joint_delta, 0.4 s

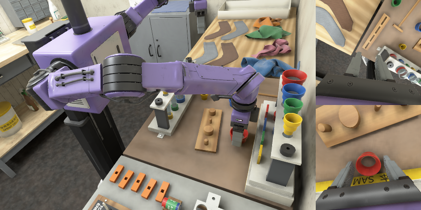R joints 109 9 47 65 -32 -77 71, 602 -85 26, 0 0 -100, 14 99 0, 76. L joints 127 74 77 116 -21 -135 -73, 410 317 236, -1 1 -100, 22 -98 -1, 37. Torso joints 720. Base. Camera 579 -599 583, -35 70 -63, 93 32 -16

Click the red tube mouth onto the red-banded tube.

R493501503499492504501466 L501499500499502499501500 B500500500
